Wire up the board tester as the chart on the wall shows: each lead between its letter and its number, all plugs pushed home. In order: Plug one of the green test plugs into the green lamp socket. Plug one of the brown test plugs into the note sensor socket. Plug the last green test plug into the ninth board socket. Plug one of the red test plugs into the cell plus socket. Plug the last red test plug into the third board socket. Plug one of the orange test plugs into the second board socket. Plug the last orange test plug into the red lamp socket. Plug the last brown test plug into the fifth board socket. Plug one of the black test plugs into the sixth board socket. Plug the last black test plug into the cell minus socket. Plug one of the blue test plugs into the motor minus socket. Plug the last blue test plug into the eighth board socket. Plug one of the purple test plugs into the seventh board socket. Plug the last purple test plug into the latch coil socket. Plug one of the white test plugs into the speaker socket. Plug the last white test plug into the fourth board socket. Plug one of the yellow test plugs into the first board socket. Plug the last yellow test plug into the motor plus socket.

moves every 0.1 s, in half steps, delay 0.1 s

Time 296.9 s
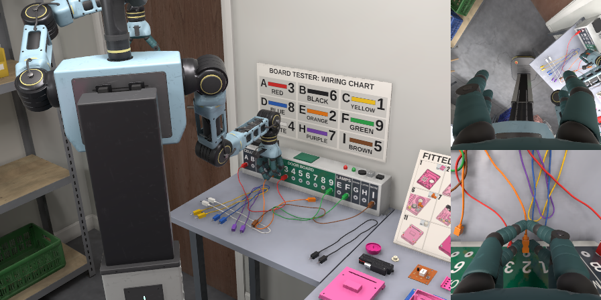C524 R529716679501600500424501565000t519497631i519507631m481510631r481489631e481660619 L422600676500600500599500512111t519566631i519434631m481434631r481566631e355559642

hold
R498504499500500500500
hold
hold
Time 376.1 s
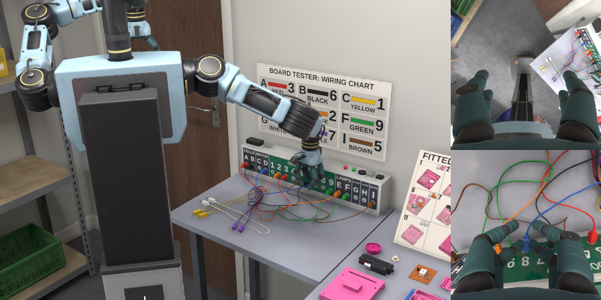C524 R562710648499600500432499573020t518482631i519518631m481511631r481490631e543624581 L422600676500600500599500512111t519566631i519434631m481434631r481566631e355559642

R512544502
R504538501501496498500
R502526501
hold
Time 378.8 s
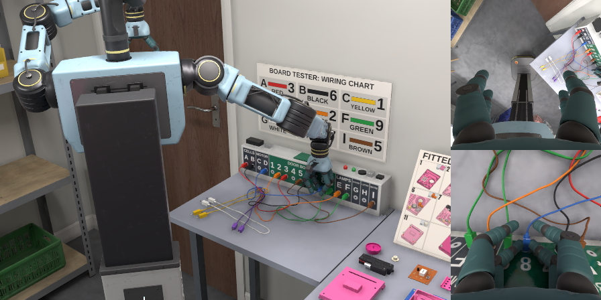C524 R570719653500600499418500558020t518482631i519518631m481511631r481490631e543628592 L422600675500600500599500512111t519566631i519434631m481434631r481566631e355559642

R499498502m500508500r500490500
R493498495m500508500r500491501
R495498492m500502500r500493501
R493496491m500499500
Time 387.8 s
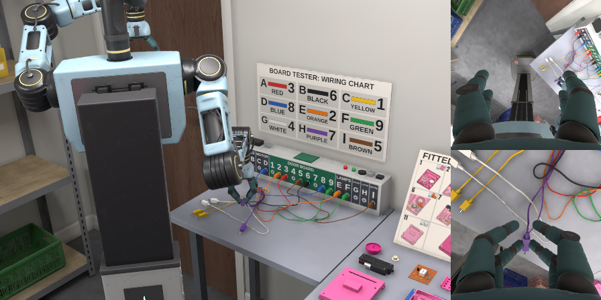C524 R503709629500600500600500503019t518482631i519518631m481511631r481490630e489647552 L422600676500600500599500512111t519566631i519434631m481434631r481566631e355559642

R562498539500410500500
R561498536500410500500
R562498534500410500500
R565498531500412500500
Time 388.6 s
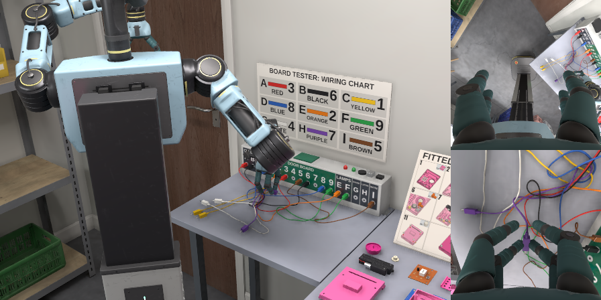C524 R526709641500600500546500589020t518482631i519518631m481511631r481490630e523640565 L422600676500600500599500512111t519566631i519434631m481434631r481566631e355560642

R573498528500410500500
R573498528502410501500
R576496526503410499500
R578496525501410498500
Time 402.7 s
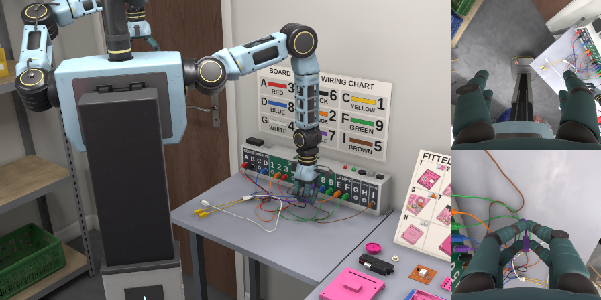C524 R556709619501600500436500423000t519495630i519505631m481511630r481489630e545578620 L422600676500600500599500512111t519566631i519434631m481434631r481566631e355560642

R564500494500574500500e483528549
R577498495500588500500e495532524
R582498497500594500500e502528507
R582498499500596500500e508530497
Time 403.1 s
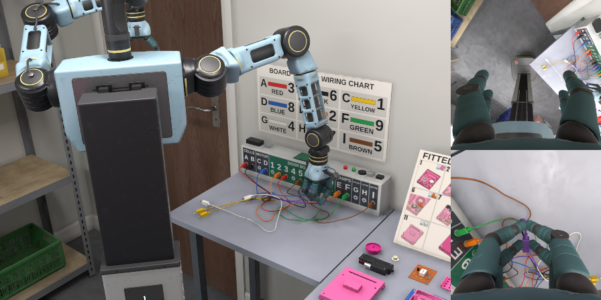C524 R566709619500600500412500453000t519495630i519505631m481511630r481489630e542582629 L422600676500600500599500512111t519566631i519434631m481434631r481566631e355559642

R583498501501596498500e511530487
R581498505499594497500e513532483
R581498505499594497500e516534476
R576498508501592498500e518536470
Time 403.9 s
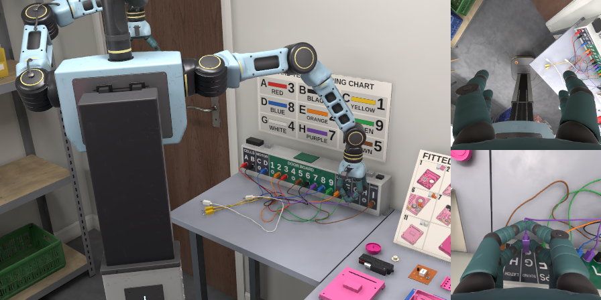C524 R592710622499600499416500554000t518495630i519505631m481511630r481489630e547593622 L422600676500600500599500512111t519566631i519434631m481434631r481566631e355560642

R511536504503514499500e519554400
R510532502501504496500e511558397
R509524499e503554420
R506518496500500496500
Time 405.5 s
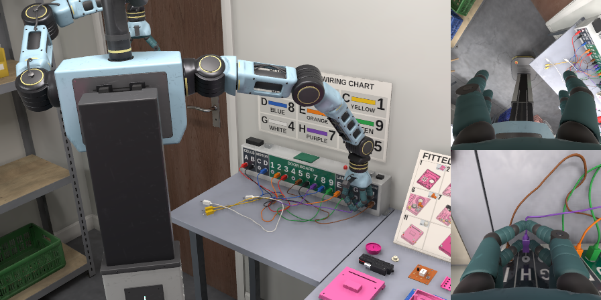C524 R596719623500600500424500565000t518495630i519505631m481511630r481489630e550606601 L422600676500600500599500512111t519566631i519434631m481434631r481566631e355560642

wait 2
R502496501
R505496504
R506496507
R505496508
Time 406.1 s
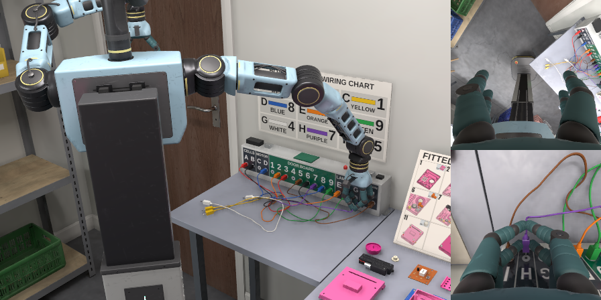C524 R597719623500600499424500565000t518495630i519505631m481511630r481489630e550607600 L422600676500600500599500512111t519566631i519434631m481434631r481566631e355560642

R505498508
R507498509
R507498509
R509498510
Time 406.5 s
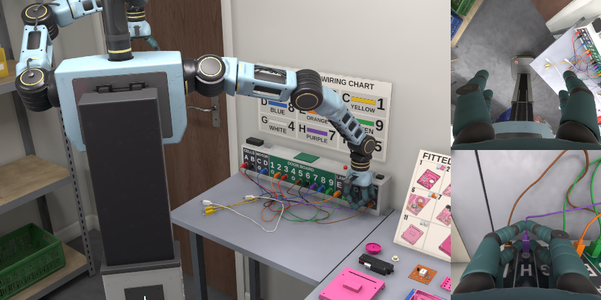C524 R598719625499600499424500565000t518495630i519505631m481511630r481489630e550610600 L422600676500600500599500512111t519566631i519434631m481434631r481566631e355560642

R512498513
R513498516
R514498518
R516496519
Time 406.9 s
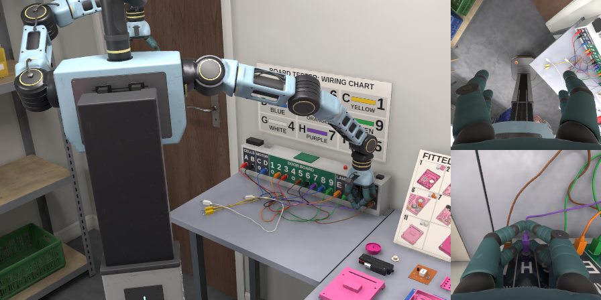C524 R600719626499600499424500565000t518495630i519505631m481511630r481490630e549614600 L422600676500600500599500512111t519566631i519434631m481434631r481566631e355560642

R513498516
hold
R510496512503500497500
hold
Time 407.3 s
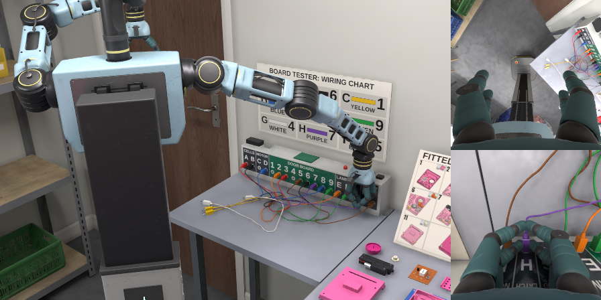C524 R600719627499600499424500565000t518495630i519505631m481511630r481490630e547617601 L422600675500600500599500512111t519566631i519434631m481434631r481566631e355560642

hold
hold
R510498512e500496511
Re502492518
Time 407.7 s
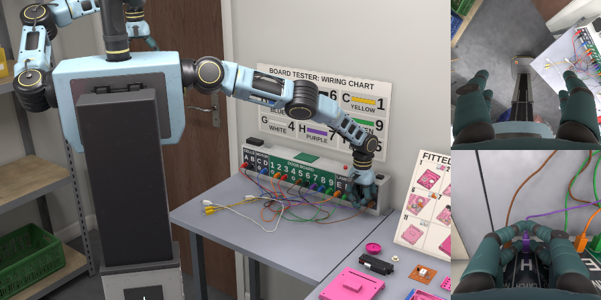C524 R600719627499600499424500565000t518495630i519505631m481511630r481490630e548617601 L422600675500600500599500512111t519566631i519434631m481434631r481566631e355560642

hold
Re502488522
hold
Re502490524
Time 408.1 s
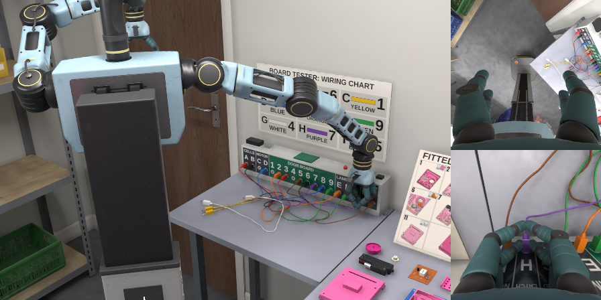C524 R600719627499600499424500564000t518495630i519505631m481511630r481490630e548616603 L422600675500600500599500512111t519566631i519434631m481434631r481566631e355560642

hold
Re499494521
hold
Re499496521
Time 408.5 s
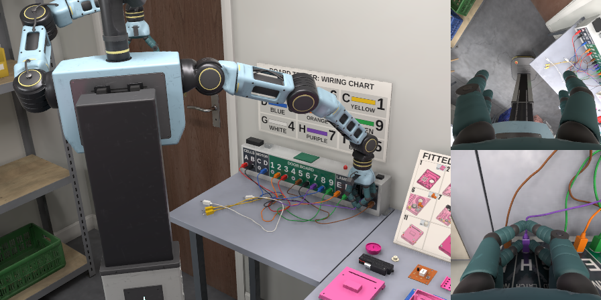C524 R600719627499600499424500564000t518495630i519505631m481511630r481490630e548614606 L422600675500600500599500512111t519566631i519434631m481434631r481566631e355560642

R508498512t500524484i500464471m500464475r500536474
R505496508t500511493i500480487m500479488r500522488
R503496503t500494500i500503498m500498499r500502499
R500498500t500488501i500511500m500506501r500494501
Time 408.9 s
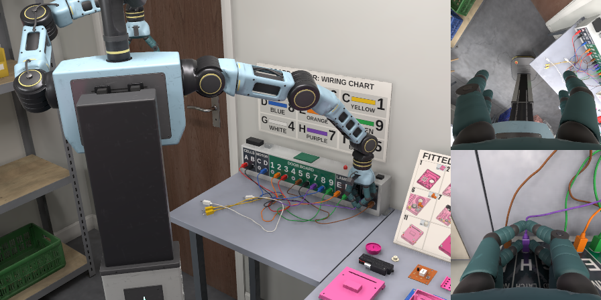C524 R600719627500600500424500564000t518495630i519505631m481511630r481489630e548612608 L422600675500600500599500512111t519566631i519434631m481434631r481566631e355560642

R497498497t500488502i500513501m500506501r500494501
R492498493500500500500t500492501i500512501m500506501r500495500
R491492490t500498500i500504500m500503500r500496500
R491484490m500501500
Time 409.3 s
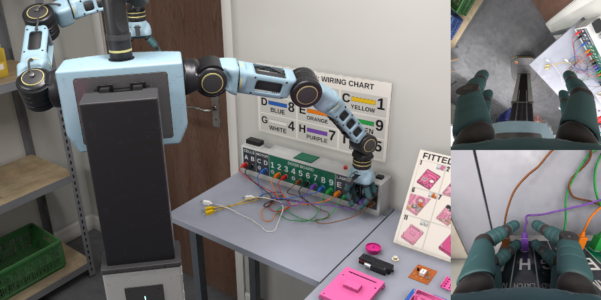C524 R600719628500600500424500565019t518482631i519518631m481517631r481484631e549610608 L423601677500600499599500512111t519566631i519434631m481434631r481566631e355560642

R493472491i500498500m500499500
R490460492500498500500
R477456498500492500500r500501500
R456464505500482500500
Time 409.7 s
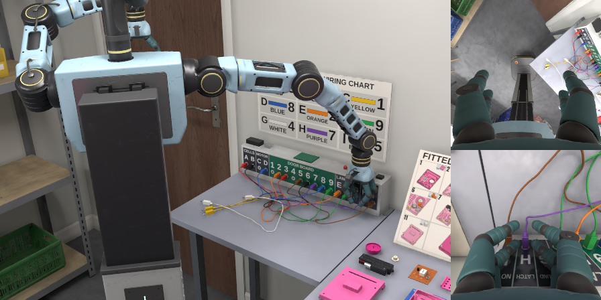C524 R599714626500600500423500564018t518483631i519517631m481517631r481482631e550604607 L422600676500600500599500512111t519566631i519434631m481434631r481566631e355560642

R425478512499468502500
R395488518499454502500
R373494525501444503500
R362496531501438503500
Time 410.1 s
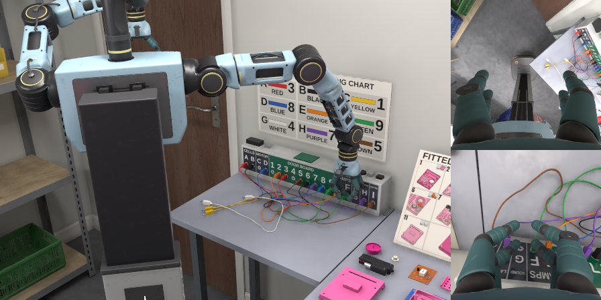C524 R586711628501600499412501548017t518483631i519516631m481516631r481483631e551593606 L422600676500600500599500512111t519566631i519434631m481434631r481566631e355560642

R357498533501434503500
R356498535500434500500e495474513
R354500535499434502500e495486518
R354498535501434503500e498496512
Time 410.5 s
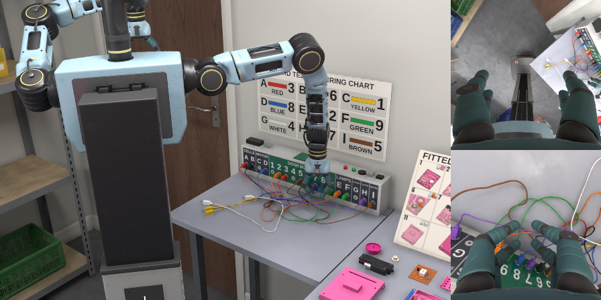C524 R562711634501600499401501511017t518483631i519516631m481516631r481483631e550585608 L422600676500600500599500512111t519566631i519434631m481434631r481566631e355560642

R352500534501434503500
R352498536502434501500
R354500536502436501500
R355498537502436501500
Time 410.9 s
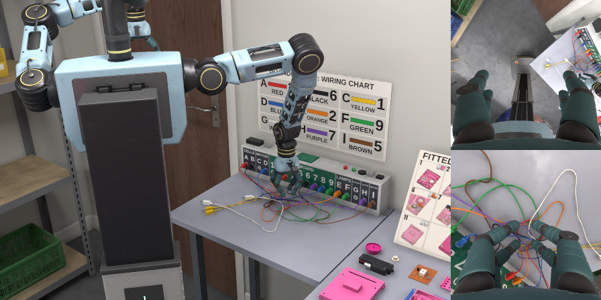C524 R537711640500600499404500473017t518483631i519516631m481516631r481483631e550586609 L422600676500600500599500512111t519566631i519434631m481434631r481566631e355560642

R355498537502436501500
R355498539502434501500
R352498540502434501500
R351498542500434500500
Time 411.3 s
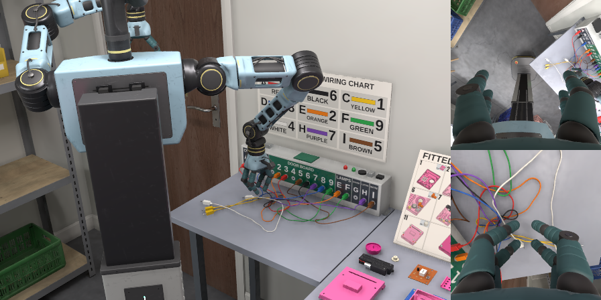C524 R513711647500600500421500438017t518483631i519516631m481516631r481483631e550598609 L422600676500600500599500512111t519566631i519434631m481434631r481566631e355560642

R351498542500436500500
R350498541500436500500e442636534
R359500539502440501500
R374504533502446501500
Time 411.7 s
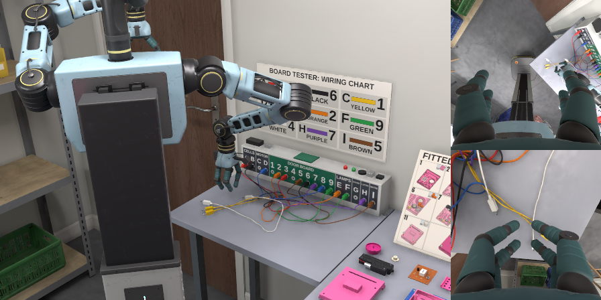C524 R487711654500600499451499413017t518483631i519516631m481516631r481483631e544622611 L422600676500600500599500512111t519566631i519434631m481434631r481566631e355560642

R405506526502460501500
R439506515502474501500
R467504507
hold
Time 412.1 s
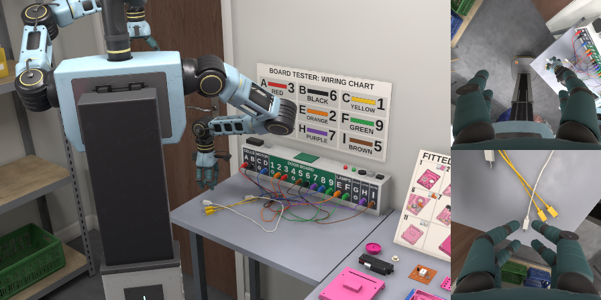C524 R472712659500600499472499404017t518483631i519516631m481516631r481483631e534636618 L422600676500600500599500512111t519566631i519434631m481434631r481566631e355560642

hold
R499500497500500500500
hold
hold
hold
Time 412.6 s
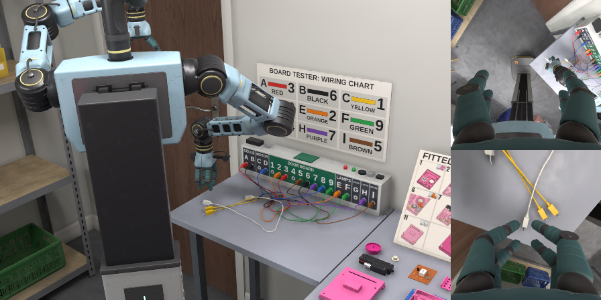C524 R471712659500600500473500404017t518483631i519516631m481516631r481483631e533637619 L422600676500600500599500512111t519566631i519434631m481434631r481566631e355560642

hold
hold
hold
R501500498
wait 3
R503508497
R506518496
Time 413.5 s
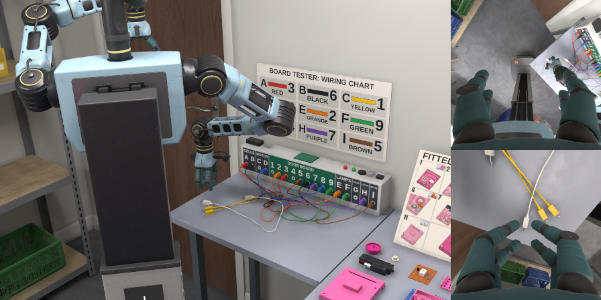C524 R471712659500600500473499404017t518483631i519516631m481516631r481483631e533637619 L422600676500600500599500512111t519566631i519434631m481434631r481566631e355560642

R514536492501500498500
R518550492
R519560490
R515562493
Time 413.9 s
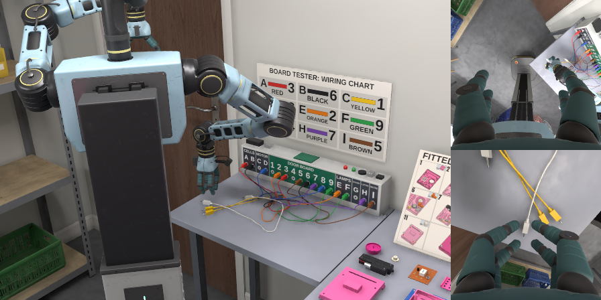C524 R473718658500600500473500404017t518483631i519516631m481516631r481483631e532638618 L422600676500600500599500512111t519566631i519434631m481434631r481566631e355560642

R508552497502498501500
R501540496
R499524497
R499514497
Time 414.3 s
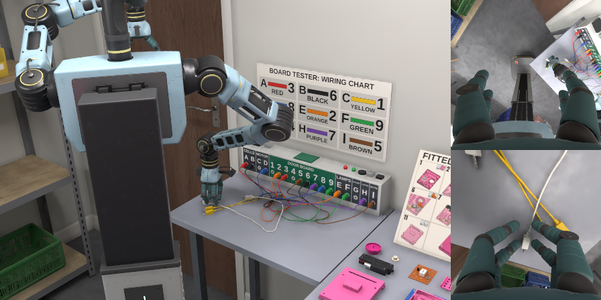C524 R475727658500600500474500404017t518483631i519516631m481516631r481483631e531640616 L422600676500600500599500512111t519566631i519434631m481434631r481566631e355560642

hold
hold
hold
R498498499t500505500i500495500m500495500r500504500
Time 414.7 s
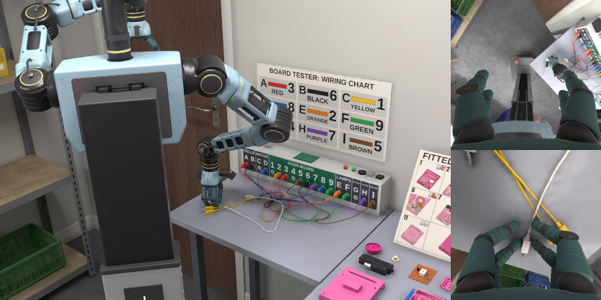C524 R475729658500600500474500403017t518483631i519516631m481516631r481483631e530641616 L422600676500600500599500512111t519566631i519434631m481434631r481566631e355560642

hold
Rt500505500m500495500r500504500
Rt500505500i500495500m500495500r500504500
Rt500505500i500495500m500499500r500499500
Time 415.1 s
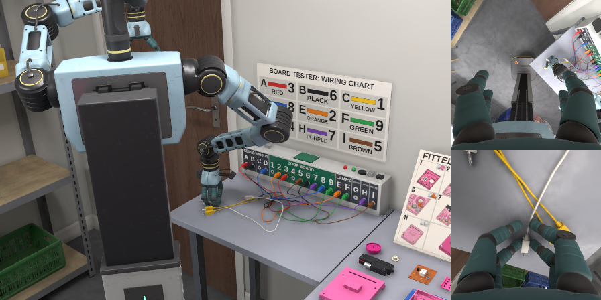C524 R475729658500600500474500403008t518488631i519512631m481513631r481486631e530641616 L422600676500600500599500512111t519566631i519434631m481434631r481566631e355560642

Rt500505500i500495500r500499500
Rt500505500i500495500m500500499
Rt500505500i500495500
Rt500505500i500494500
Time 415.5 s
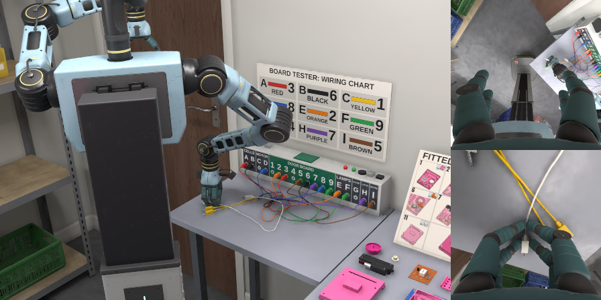C524 R475729658500600500474500403000t518493631i519508631m481512631r481485631e530641616 L422600676500600500599500512111t519566631i519434631m481434631r481566631e355560642

Rt500506500
R499500497t500503499i500496499m500499500r500502500
Rt500514492i500479489m500482492r500519492
Rt500525484i500465475m500467480r500534480
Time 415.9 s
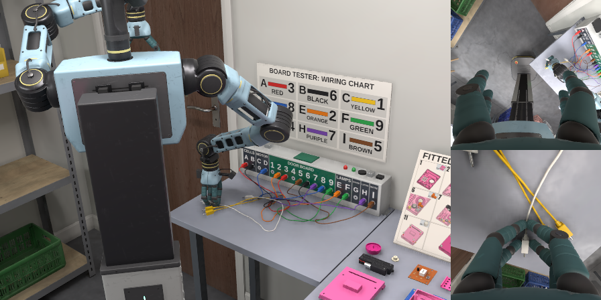C524 R475729658500600500474500403000t518495633i519508633m481513631r481485631e530641616 L422600676500600500599500512111t519566631i519434631m481434631r481566631e355560642

Rt500531477i500457463m500459469r500541469
Rt500529479r500540470
Rm500461470
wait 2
R498494499
R498482499
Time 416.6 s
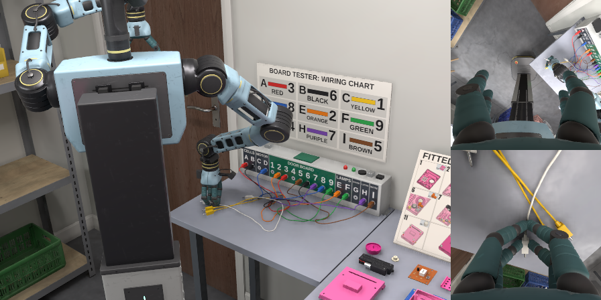C524 R475729658500600500474500403000t518497631i519506632m481509630r481488631e530641616 L422600676500600500599500512111t519566631i519434631m481434631r481566631e355560642

R501456498
R503432497500502500500
R516414491500510500500
R536410484500520500500
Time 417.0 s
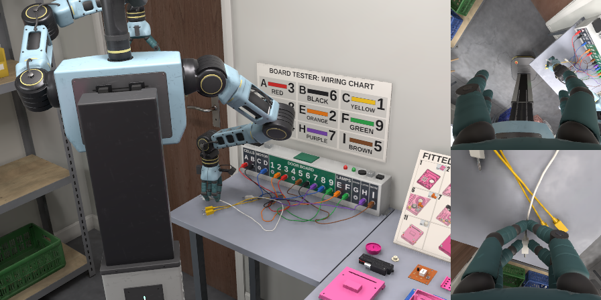C524 R476723658500600500474500404000t518497631i519506632m481509630r481488631e533638616 L422600676500600500599500512111t519566631i519434631m481434631r481566631e355560642

R569428475500536500500
R601452465498550499500
R625476458498560499500
R637490456498566499500
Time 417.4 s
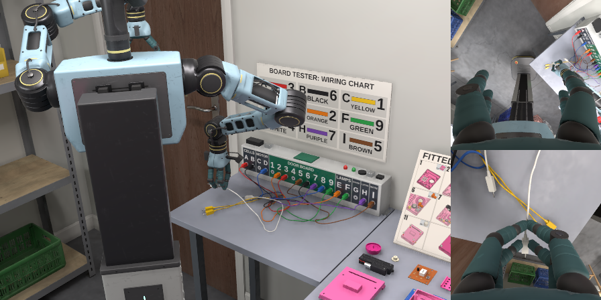C524 R486710655500600501457501410000t518497631i519506632m481509630r481488631e542625613 L422600676500600500599500512111t519566631i519434631m481434631r481566631e355560642

R639496454498570499500
R639498456498570499500
R639496456500570500500
R638496458500570500500
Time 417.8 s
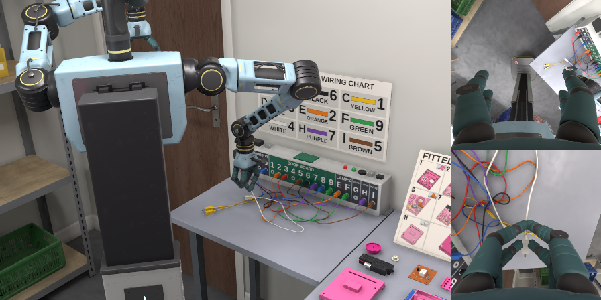C524 R509709647500600500425500434000t518497631i519506632m481509630r481488631e550602609 L423600676500600500599500512111t519566631i519434631m481434631r481566631e355560642

R638498458500570500500
R638498458498570499500
R637498460498570499500
R636498462499570497500
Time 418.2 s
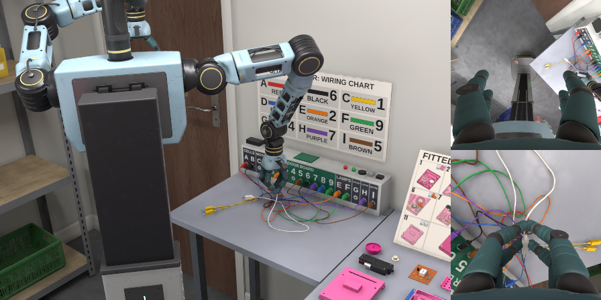C524 R533709640500600500404500470000t518497631i519506632m481509630r481488631e550586610 L422600676500600500599500512111t519566631i519434631m481434631r481566631e355560642

R636498464499570497500
R636498464501570498500
R636498464501570498500
R633498465501570498500
